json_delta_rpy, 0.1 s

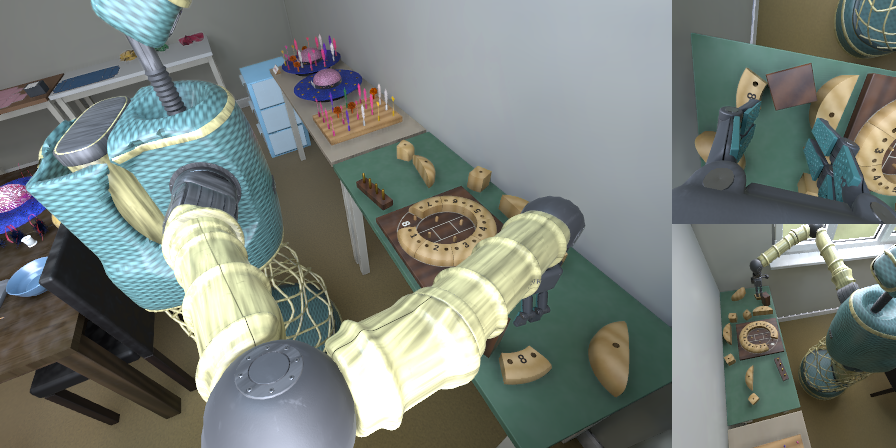R 668 -456 160, 0 0 -100, -6 100 0, 69. Base. Camera 335 -764 803, 1 71 -71, 97 -17 -15

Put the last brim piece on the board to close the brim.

{"arm": {"position": {"x": 0.8, "y": -21.4, "z": -2.4}, "rotation": {"roll": -0.1, "pitch": -0.2, "yaw": -0.1}}}
